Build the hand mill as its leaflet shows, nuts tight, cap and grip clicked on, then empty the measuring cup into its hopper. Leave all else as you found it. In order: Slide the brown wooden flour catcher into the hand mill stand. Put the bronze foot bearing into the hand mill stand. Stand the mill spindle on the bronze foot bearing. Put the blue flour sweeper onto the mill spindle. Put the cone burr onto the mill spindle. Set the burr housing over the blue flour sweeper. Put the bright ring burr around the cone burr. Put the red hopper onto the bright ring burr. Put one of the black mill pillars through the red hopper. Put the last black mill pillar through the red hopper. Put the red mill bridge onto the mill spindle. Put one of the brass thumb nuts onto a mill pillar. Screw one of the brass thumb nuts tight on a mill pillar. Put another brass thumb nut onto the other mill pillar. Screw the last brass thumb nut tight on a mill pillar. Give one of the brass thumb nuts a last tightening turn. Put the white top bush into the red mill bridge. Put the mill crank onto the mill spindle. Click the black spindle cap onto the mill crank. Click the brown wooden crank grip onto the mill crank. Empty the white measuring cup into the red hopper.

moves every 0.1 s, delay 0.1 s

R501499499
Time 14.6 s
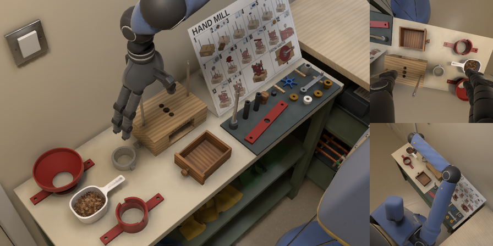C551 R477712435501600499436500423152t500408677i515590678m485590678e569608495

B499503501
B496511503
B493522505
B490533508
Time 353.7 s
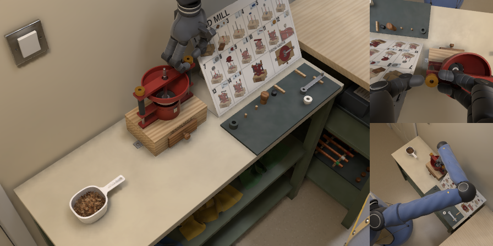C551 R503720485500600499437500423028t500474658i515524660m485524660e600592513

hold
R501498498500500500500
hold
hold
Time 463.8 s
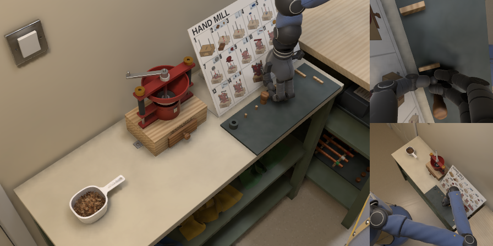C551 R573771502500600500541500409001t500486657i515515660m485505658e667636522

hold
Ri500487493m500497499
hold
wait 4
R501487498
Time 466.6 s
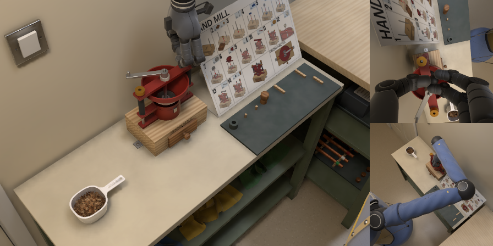C551 R497708475501600499547499412000t500488658i515515660m485502658e594591511

R482494491
R493499497t500509495i500484490m500500501
hold
R500499498
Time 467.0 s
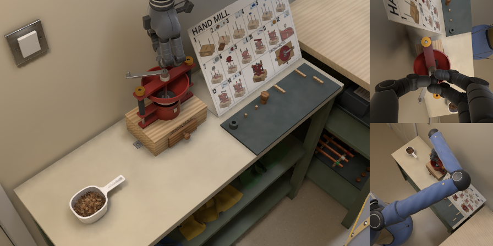C551 R487705471500600500547499412000t500488658i515515660m485502658e585587506

hold
hold
hold
hold
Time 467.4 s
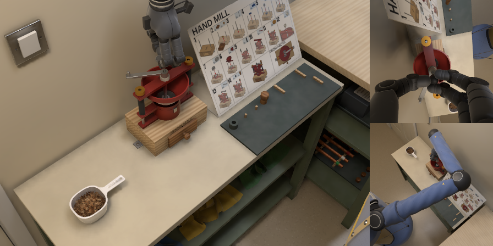C551 R486705471500600500547500412000t500488658i515515660m485502658e585587506

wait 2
R501499499
hold
R501498499
hold
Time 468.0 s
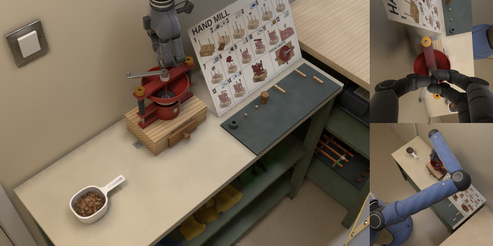C551 R487705471500600500547500412000t500488658i515515660m485502658e585588506

hold
hold
R499506498
R497513498501499500500
R497515499i500483489m500501501
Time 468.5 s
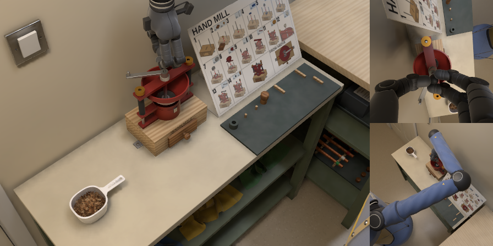C551 R486707471500600500547500412000t500488658i515515660m485502658e585588506

R498511498
R500505498500500500500
hold
hold
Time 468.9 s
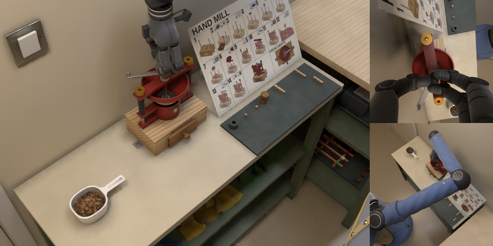C551 R486711471500600500548500412000t500488658i515515660m485502658e583591506

hold
hold
hold
R500499498
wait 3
R500499499
R500500499
R500500499
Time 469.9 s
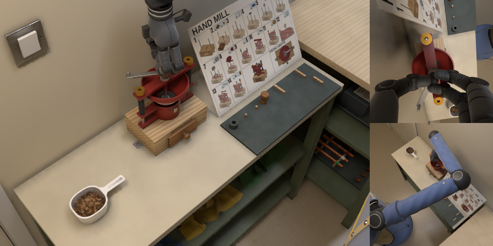C551 R486712471500600500548500412000t500488658i515515660m485502658e583591506

R500500499
R500500499
R501500498
R501500498
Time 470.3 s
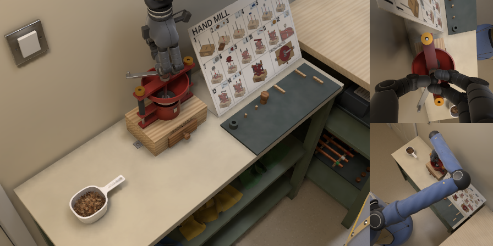C551 R485712471500600500548500412000t500488658i515515660m485502658e583592506

R500501498
hold
R500500499
R501500499
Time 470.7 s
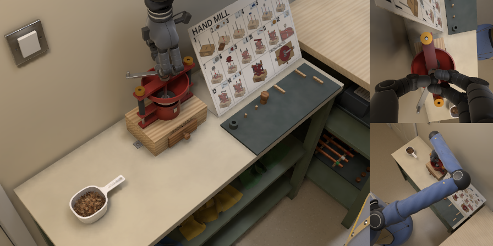C551 R485713471500600500548500412000t500488658i515515660m485502658e582592506

R501501499
Rt500509496i500482488
R500500498
R500500498
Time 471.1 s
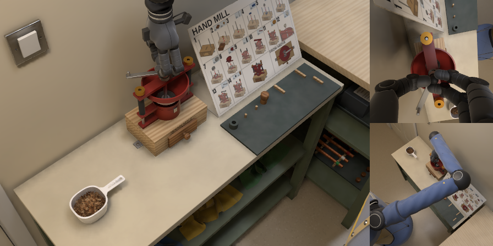C551 R486714471500600500548500412000t500488658i515515660m485502658e582593506

hold
R500499499t500511494i500481487m500500501
Rm500499500
hold
hold
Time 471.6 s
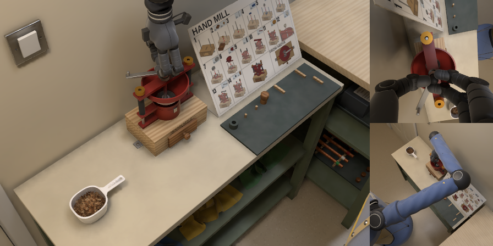C551 R485714471500600500548500412000t500488658i515515660m485502658e582593506

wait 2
Rt500510495i500482488m500501501
R501500498t500509496m500502502
R501501498t500510495m500501501
R501502499t500511494i500481487m500499500
R500502499t500513493i500480486m500498500
R500503499t500514492i500479485m500498499
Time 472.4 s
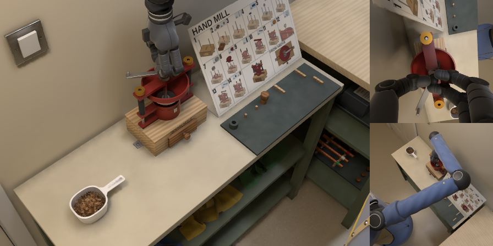C551 R486714471500600500548500412000t500488658i515515660m485502658e582593506

hold
R501503498i500479486
hold
hold
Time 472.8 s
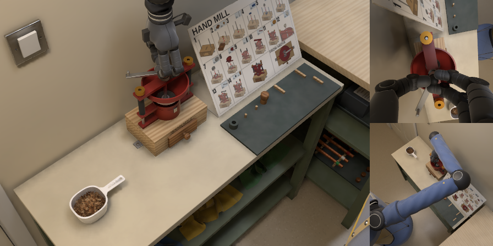C551 R486715471500600500548500412000t500488657i515515659m485501658e582593506

R500502499t500513493i500480487
hold
hold
R500503499
R501504499
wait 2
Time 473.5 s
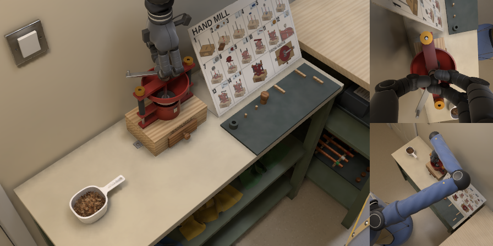C551 R486715471500600500548500412000t500488657i515515659m485501657e582593506

R500504498m500500501
R500505498
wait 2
R501505499
R501506499
hold
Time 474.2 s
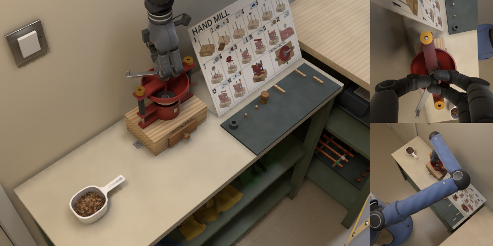C551 R485715471501600500548500412000t500488657i515515658m485501657e582594506

Rt500514492i500485495m500494495
hold
hold
hold
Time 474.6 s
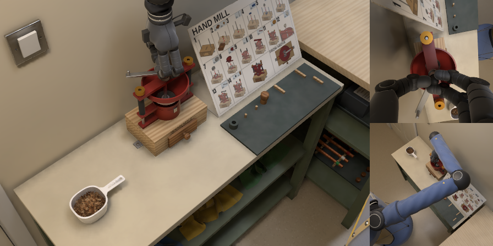C551 R485715471501600500548500412000t500489656i515515658m485500656e582594506

R501506498i500484494m500496498
R501507498
Rm500495498
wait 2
R501507498
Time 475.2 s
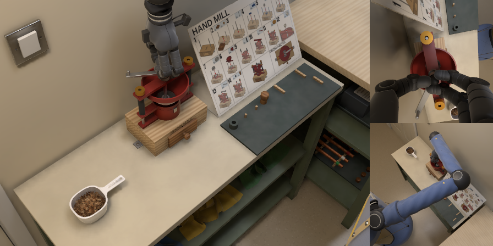C551 R485715471501600500548500412000t500489656i515515658m485500656e582594506

R501508498
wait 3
R501509498
hold
hold
R501510498
hold
hold
R501508498t500511494i500487496m500498498
R501505498t500501499i500496500m500509502
R501503498t500489502i500506502m500517504
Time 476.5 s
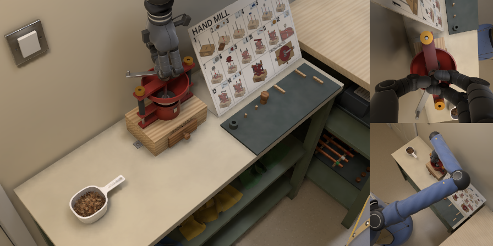C551 R485715471501600500548500412000t500489656i515514657m485500655e581594506

R501501498t500486503i500510502m500523505
R501499497t500486503i500511503m500524505
R501498497t500493501i500510503m500522505
R501498497t500498500i500508503m500517503
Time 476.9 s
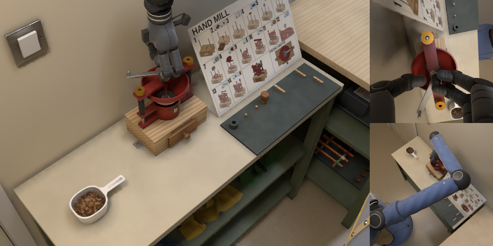C551 R485715472501600500548500412021t500476658i515521658m485517658e582594507

R501497498i500504502m500505501
Ri500499500m500497500
Ri500497500m500494500
hold
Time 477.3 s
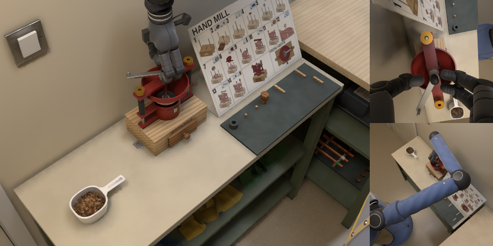C551 R485715471500600500548500412032t500474658i515528661m485529660e582594507

Ri500498500
R501498498
hold
hold
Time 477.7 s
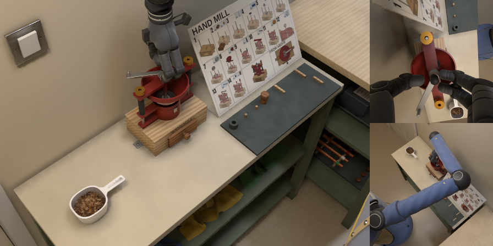C551 R486714471500600500548500412029t500474658i515525660m485525660e582594507

R500499499
R500496499
R500489498
R501486496
R504488492
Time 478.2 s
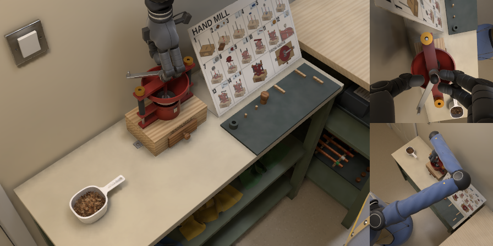C551 R486713471500600500548500412028t500474658i515525660m485525660e583593507

R507492489
R508496487e502498500
R508499486e501499500
R507500486e501501501
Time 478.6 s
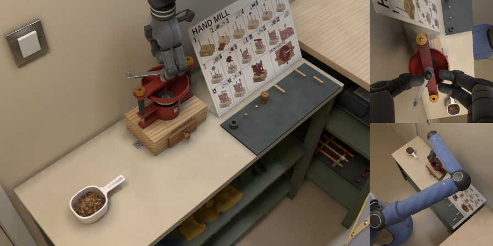C551 R488709467500600500548500412028t500474658i515525660m485525660e584591506

R506499490
R503499495
hold
hold
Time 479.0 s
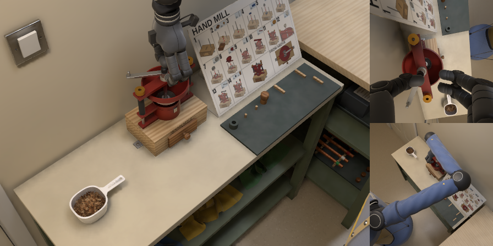C551 R490710464500600500548500412028t500474658i515525660m485525660e584590506

hold
R500500498
R500501498
R500501498
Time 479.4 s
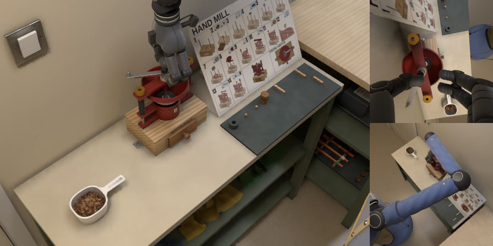C551 R490710464500600500548500412028t500474658i515525660m485525660e584590506

R501501499
R501501499
R501502498
R500502498
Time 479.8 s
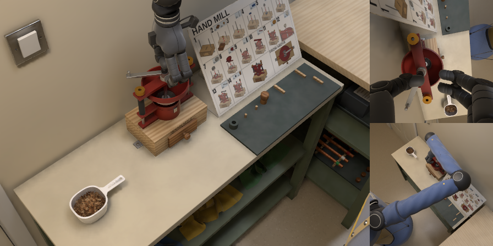C551 R490711464500600500548500412028t500474658i515525660m485525660e584591506

R500503498
R501504498t500499502
R501504498
R501505498
